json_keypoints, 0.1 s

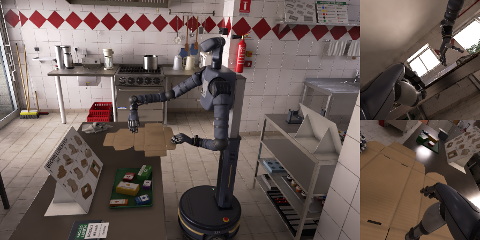R 596 -123 933, -16 0 -99, 18 98 -3, 96, tips 15 -12 123, 21 106 124, 4 106 125, -13 107 122, -28 104 102. L 336 31 884, 90 -1 -44, -44 1 -90, 6, tips 15 -37 124, 21 -57 125, 4 -59 125, -12 -58 122, -28 -60 109. Base. Camera 538 1677 1740, -14 -91 -38, -99 14 3
{"right": {"points": [615.3, -123.5, 1051.5, 585.7, -180.3, 934.6, 606.6, -66.2, 931.4], "thumb": [14.9, -11.9, 123.0], "index": [21.3, 105.7, 124.2], "middle": [3.6, 105.9, 125.3], "ring": [-12.7, 106.6, 122.0], "little": [-27.8, 104.1, 102.4]}, "left": {"points": [228.1, 32.5, 936.8, 330.2, 31.3, 872.5, 341.5, 31.1, 895.6], "thumb": [15.4, -37.0, 123.9], "index": [20.7, -57.0, 125.0], "middle": [4.1, -58.6, 125.2], "ring": [-12.0, -58.1, 121.5], "little": [-28.1, -59.8, 109.1]}, "base": [0.0, 0.0, 0.000]}

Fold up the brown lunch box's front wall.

{"right": {"points": [615.4, -123.4, 1051.5, 585.8, -180.3, 934.6, 606.7, -66.2, 931.4], "thumb": [15.0, -12.0, 123.0], "index": [21.2, 105.8, 124.2], "middle": [3.7, 106.1, 125.2], "ring": [-12.6, 106.6, 122.0], "little": [-27.7, 104.3, 102.5]}, "left": {"points": [228.0, 32.5, 936.7, 331.4, 31.3, 875.0, 340.2, 31.2, 893.0], "thumb": [16.4, -49.0, 119.9], "index": [20.7, -50.0, 123.0], "middle": [4.1, -55.6, 124.2], "ring": [-12.0, -53.1, 121.5], "little": [-27.1, -54.8, 109.1]}}
